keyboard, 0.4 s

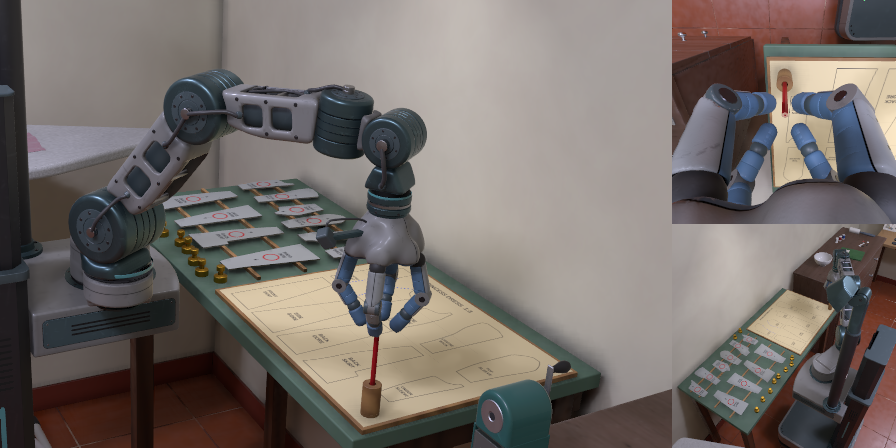R 101 614 1261, 0 100 0, 25 0 97, 30, tips 0 -24 158, 24 0 157, 0 25 157, -24 0 157. Base. Camera 770, 2 35 93, 100 -7 0

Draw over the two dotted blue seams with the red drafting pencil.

> f58 x1
